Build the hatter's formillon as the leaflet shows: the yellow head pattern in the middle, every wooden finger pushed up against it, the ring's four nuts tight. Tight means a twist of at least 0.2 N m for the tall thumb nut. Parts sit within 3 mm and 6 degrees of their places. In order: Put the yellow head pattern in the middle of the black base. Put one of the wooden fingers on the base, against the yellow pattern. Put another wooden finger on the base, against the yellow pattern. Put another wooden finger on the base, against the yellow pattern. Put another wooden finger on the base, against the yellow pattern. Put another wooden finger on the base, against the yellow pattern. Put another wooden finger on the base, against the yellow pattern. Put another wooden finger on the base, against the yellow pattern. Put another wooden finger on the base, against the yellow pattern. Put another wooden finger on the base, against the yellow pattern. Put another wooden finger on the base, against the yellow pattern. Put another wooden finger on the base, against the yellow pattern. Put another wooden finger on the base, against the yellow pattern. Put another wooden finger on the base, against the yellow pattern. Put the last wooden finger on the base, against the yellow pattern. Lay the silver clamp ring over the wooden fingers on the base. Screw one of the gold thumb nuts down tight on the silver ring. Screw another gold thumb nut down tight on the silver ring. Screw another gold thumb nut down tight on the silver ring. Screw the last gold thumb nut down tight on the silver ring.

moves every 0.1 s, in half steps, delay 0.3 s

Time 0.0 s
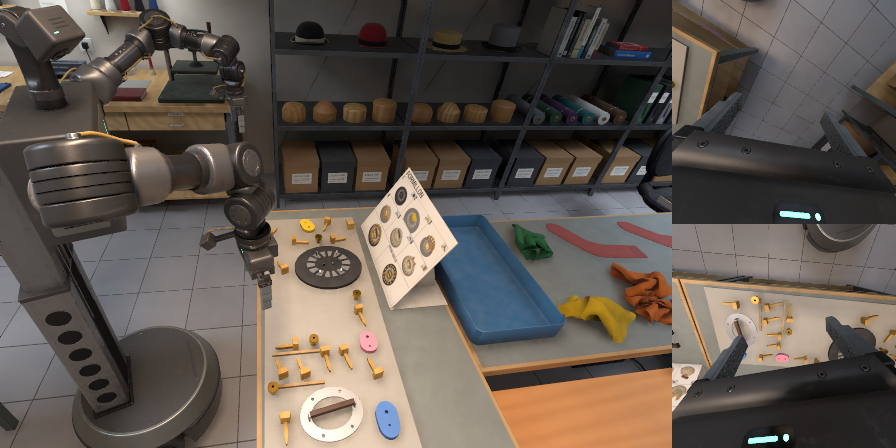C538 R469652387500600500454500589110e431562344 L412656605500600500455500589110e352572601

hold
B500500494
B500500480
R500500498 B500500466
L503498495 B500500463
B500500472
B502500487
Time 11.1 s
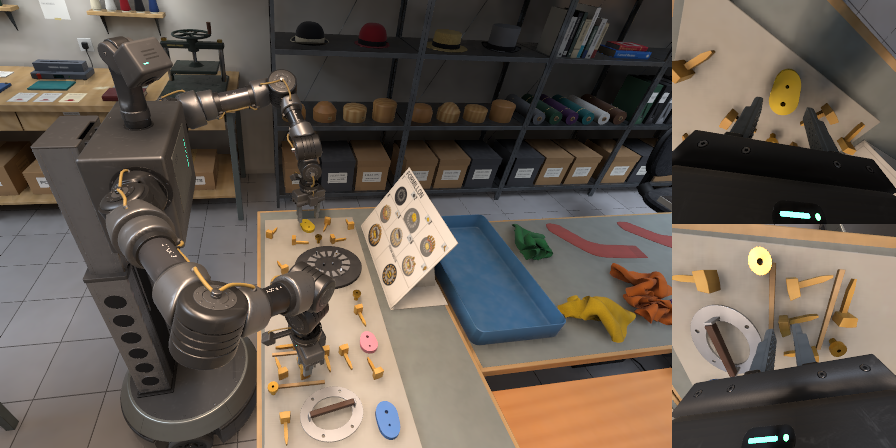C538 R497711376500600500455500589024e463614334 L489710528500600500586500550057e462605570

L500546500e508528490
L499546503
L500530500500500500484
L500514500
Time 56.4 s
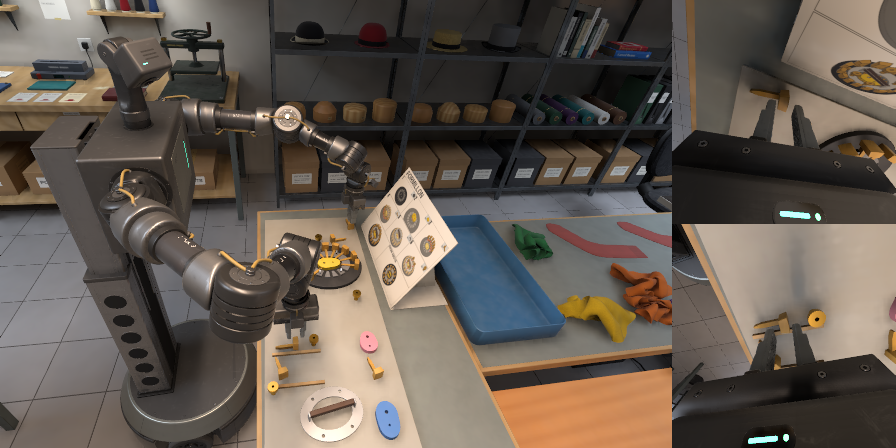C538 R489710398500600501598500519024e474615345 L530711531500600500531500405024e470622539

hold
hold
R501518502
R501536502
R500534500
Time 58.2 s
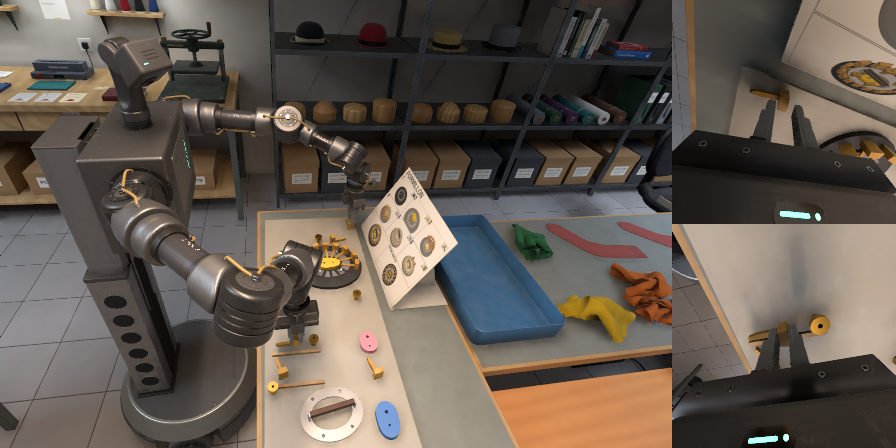C538 R490709399500600501598499518014e474614346 L530711531500600500531501405024e470622539

R565494589500526500500
R572498599500530500500
R572500601500530500500
R572500599499530498500
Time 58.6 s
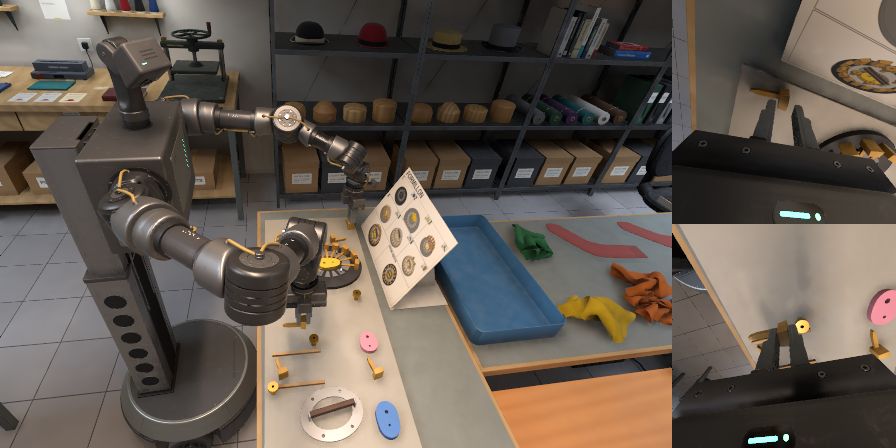C538 R497702409500600500600500507014e483609359 L530711531500600500531501405024e470622539

R572498599501532497500
R572500601501532497500
R572500601502530499500
R572500599500530500500
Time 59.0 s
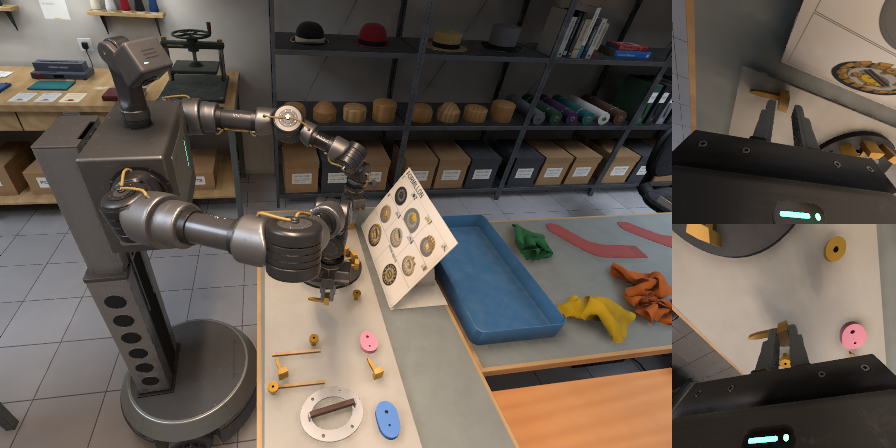C538 R513702431499600500599500484014e493610382 L530711531500600500531501405024e470622539

R568498592499528498500
R558502579499524498500
R539512552501516497500
R520524524501508497500
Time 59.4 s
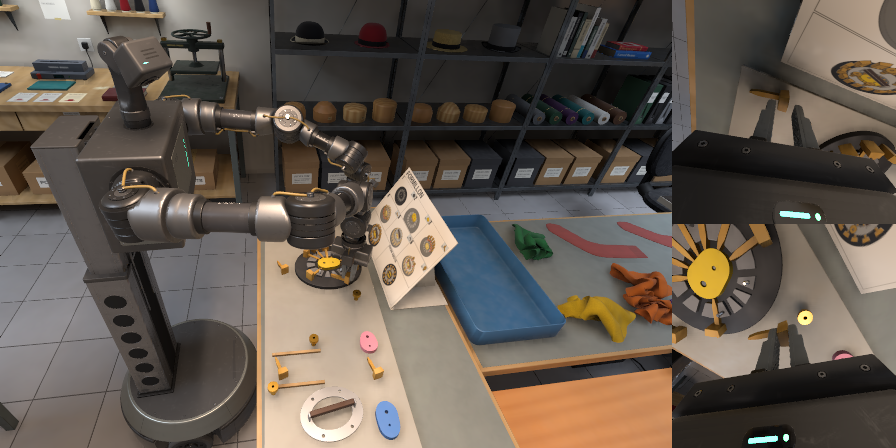C538 R530702455499600500592501460014e497613408 L530711531500600500531500405024e470622539

R509538505
R504542498
R502528499
hold
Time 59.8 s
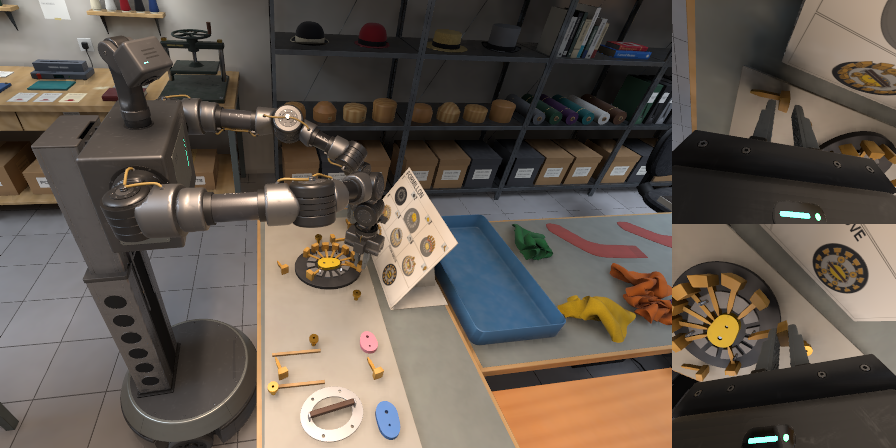C538 R535706462500600500588500453014e497618419 L530711532500600500531500405024e470622539

hold
hold
hold
hold
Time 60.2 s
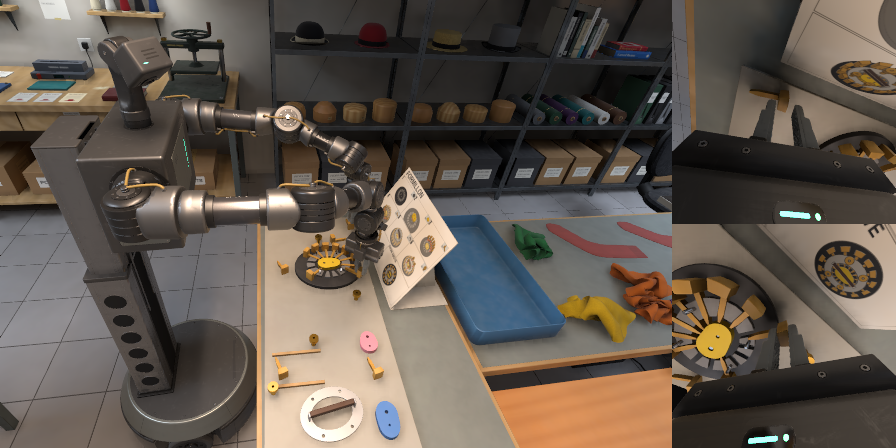C538 R536711462500600500588500453014e497620420 L530711531500600500531500405024e470622539

R498510501
R498520501
R494518505
R488510508
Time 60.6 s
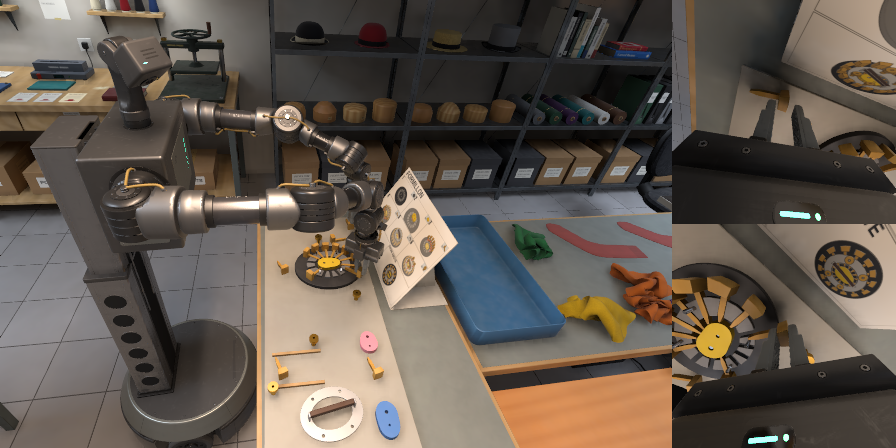C538 R536711462500600500588500453014e497620420 L530711531500600500531501405024e470622539

R477504513
R470500516
R474498514
R482498508500500500510
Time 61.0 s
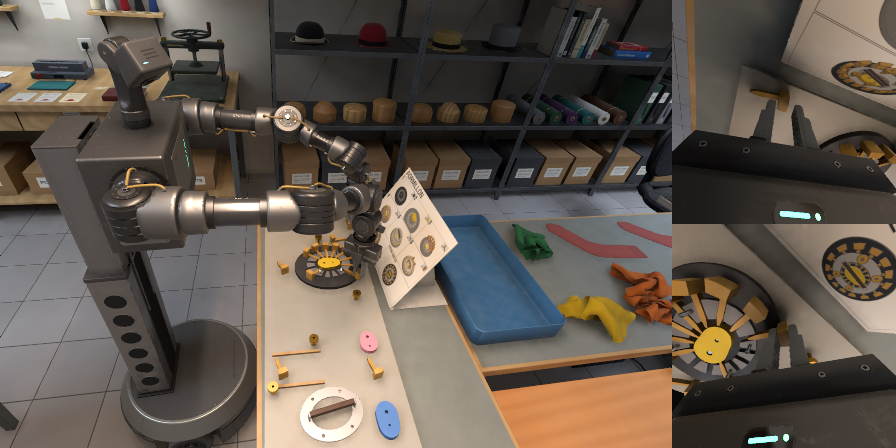C538 R533714464500600500588500453014e497622420 L530711531500600500531500405024e470622539

R491500504
hold
hold
R500496500
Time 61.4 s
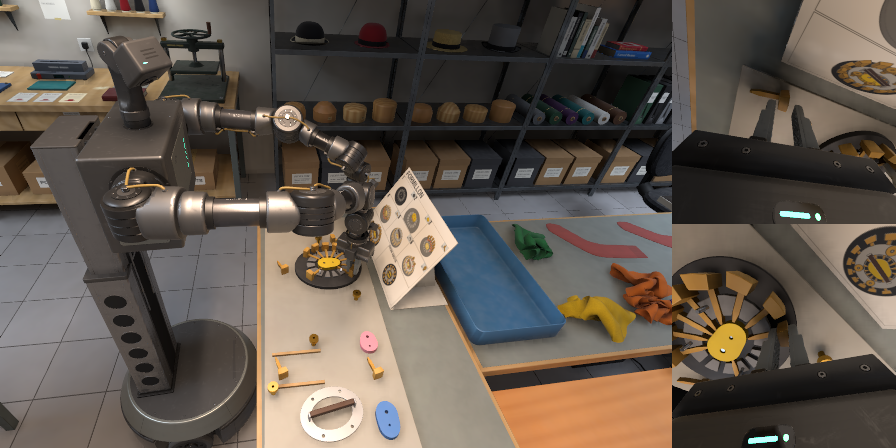C538 R529714466500600500588500453016e497622419 L530711531500600500531500405024e470622539

R500480500
R499464498
R500462496
R501468488500502500500
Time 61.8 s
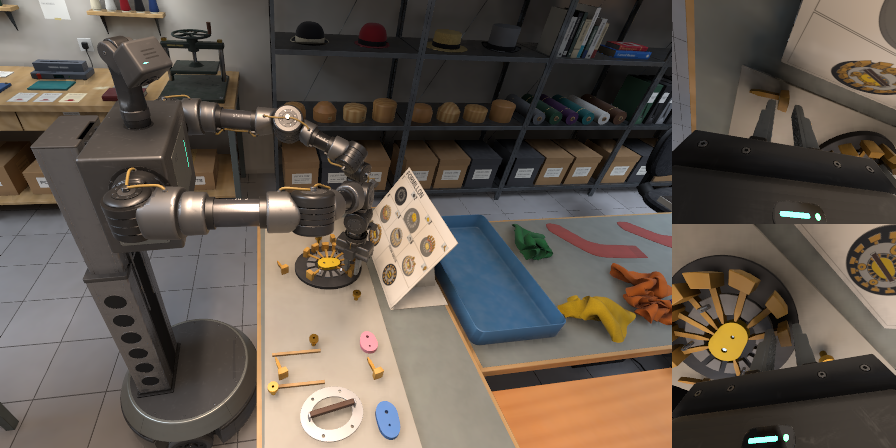C538 R529714466500600500588500453024e497621419 L530711531500600500531500405024e470622539

R507482462500508500500
R511494433498514501500e503482444
R516500405500520500500e500476428
R518500391500524500500e497480411
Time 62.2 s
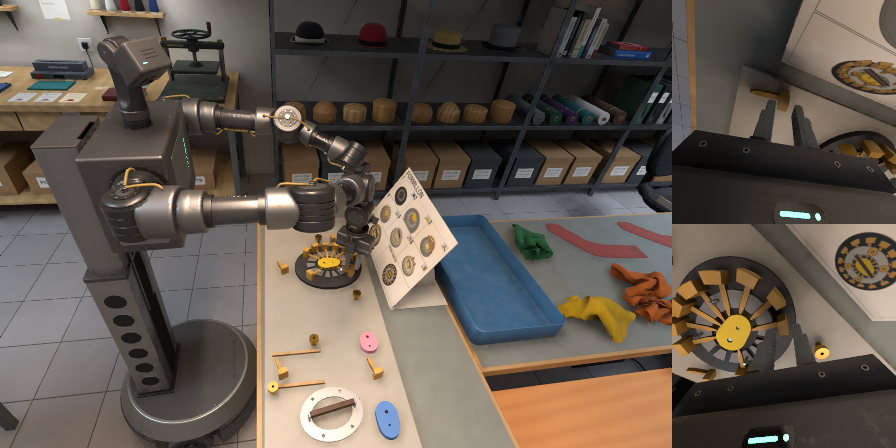C538 R529706464501600501587500451024e497617414 L530711531500600500531500405024e470622539

R518500384500526500500
R518500384501524502500
R518500386501524502500
R520500385500524500500
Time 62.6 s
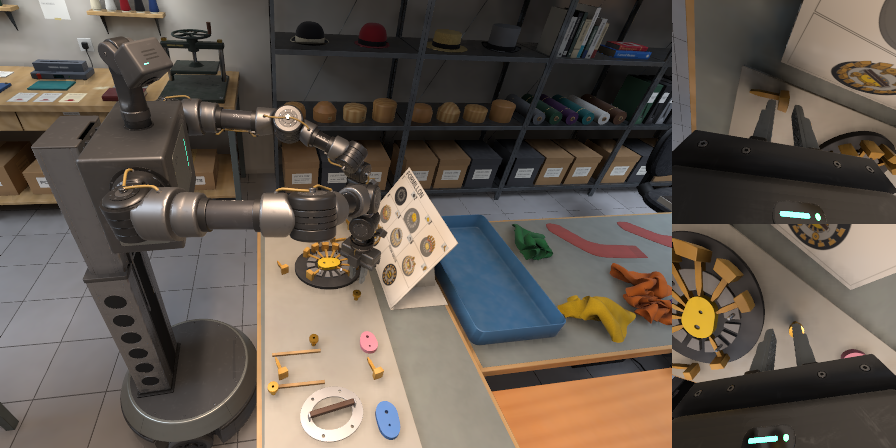C538 R533706443501600500579499438024e497613397 L530711531500600500531500405024e470622539

R519500383499526498500
R519500382498526501500
R518498384498524501500
R518498384500524500500
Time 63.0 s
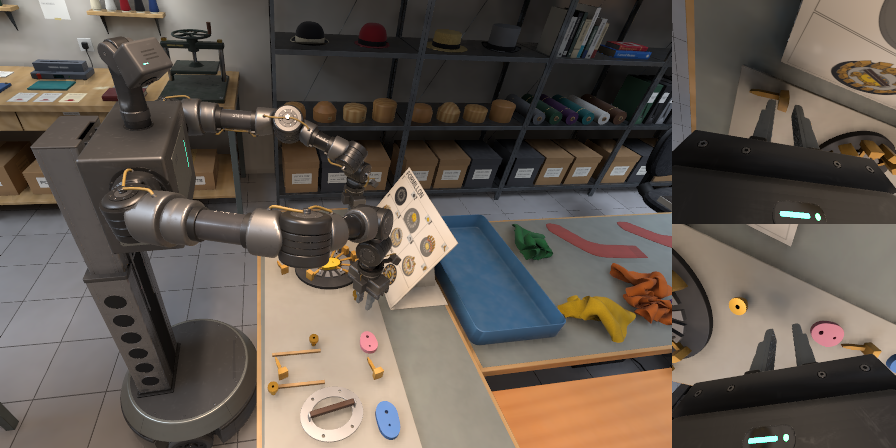C538 R537706418500600501566500425024e493614379 L530711531500600500531500405024e470622539

R518500391500524500500
R517502398500522500500
R513506424499516498500
R508514450499510498500
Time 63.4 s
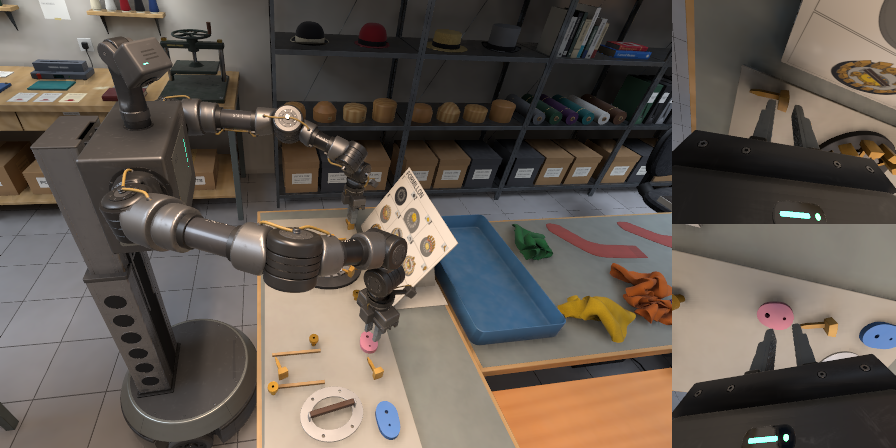C538 R541706393500600500551500414024e489615368 L530711531500600500531500405024e470622539

R503522477498506501500
R501524493
R501516502
R501506502
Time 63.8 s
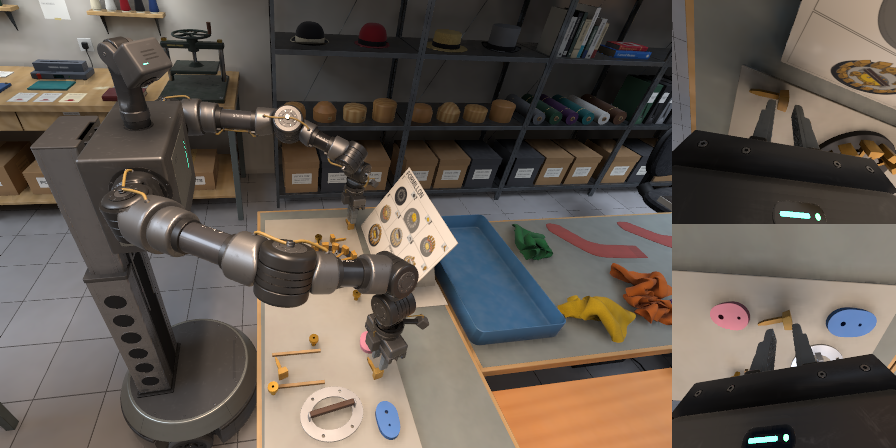C538 R543708378500600500541500409024e487618365 L530711531500600500531501405024e470622539

hold
hold
R498516501
R496534502
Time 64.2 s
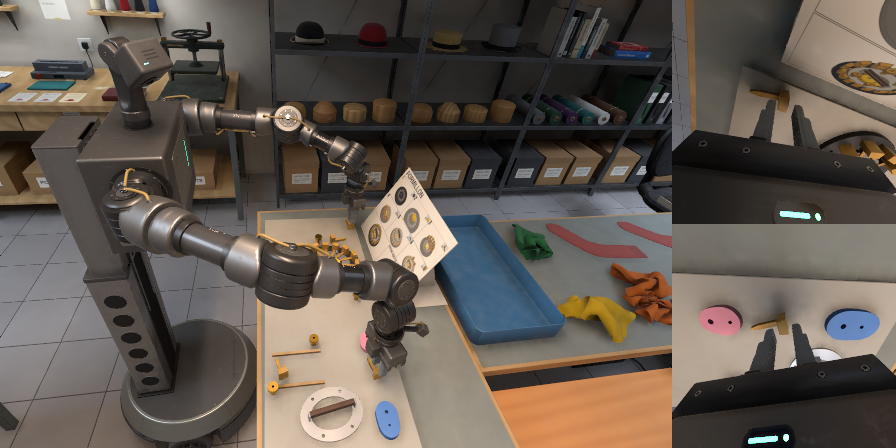C538 R544711378500600500541500409024e488619366 L530711531500600500531501405024e470622539

R498534501
R500522500500500500485
R500510500
hold
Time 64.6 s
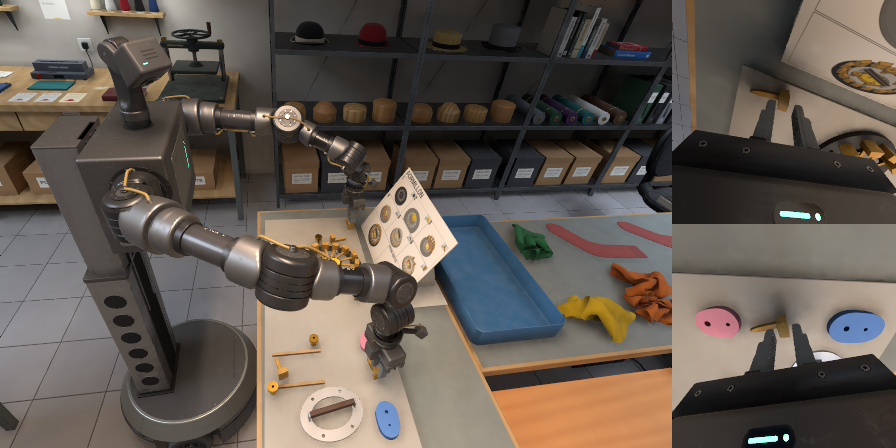C538 R543716378500600500541500409024e488622366 L530711531500600500531501405024e470622539

hold
R498496501
R500478500500500500494
R501454502
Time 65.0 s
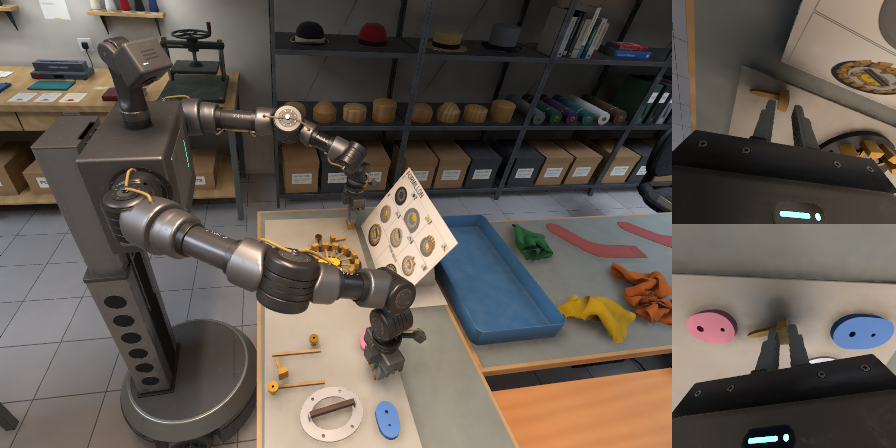C538 R543718378500600500541500409014e488623367 L530711531500600500531500405024e470622539

R498432510
R492428521500498500500
R487448550500496500500
R481478579500494500500
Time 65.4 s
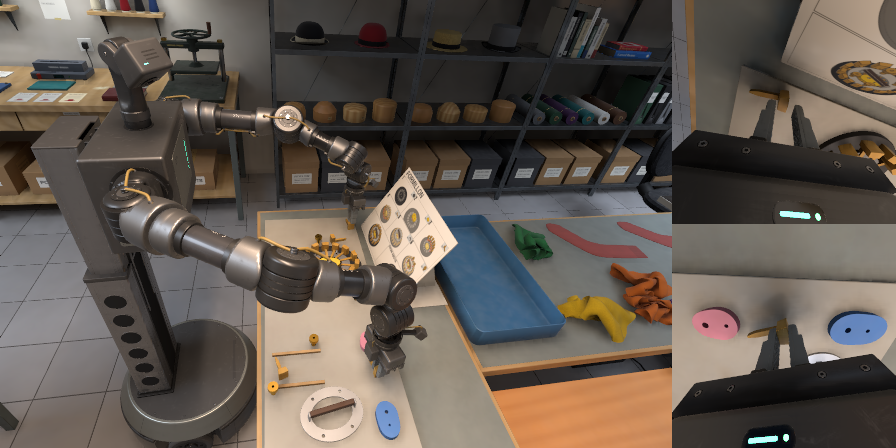C538 R543709379500600500541500409014e487618365 L530711531500600500531501405024e470622539

R477494603500492500500
R474500613500490500500e517494538
R473500618501490502500e521480556
R473498618501492502500
